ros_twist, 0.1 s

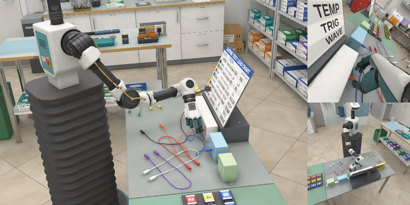R 410 -532 50, 8 -6 -100, -56 -83 1, 29, tips 15 25 124, 24 69 126, 6 69 125, -10 40 65, -21 40 57. Base. Camera -675 -1647 969, 53 72 -44, 79 -62 -6

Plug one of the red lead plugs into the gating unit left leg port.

twist: {linear: {x: -0.198, y: -0.141, z: 0.069}, angular: {x: 0.01, y: 0.00, z: -0.57}}
gripper: {position: 0.030}
thumb: {thumb_x: 0.000, thumb_y: 0.000, thumb_z: 0.000}
index: {index_x: -0.011, index_y: -0.011, index_z: -0.004}
middle: {middle_x: 0.000, middle_y: 0.000, middle_z: 0.000}
ring: {ring_x: 0.000, ring_y: 0.000, ring_z: 0.000}
little: {little_x: 0.000, little_y: 0.000, little_z: 0.000}
cmd_vel: {linear: {x: 0.000, y: 0.000}, angular: {z: 0.00}}
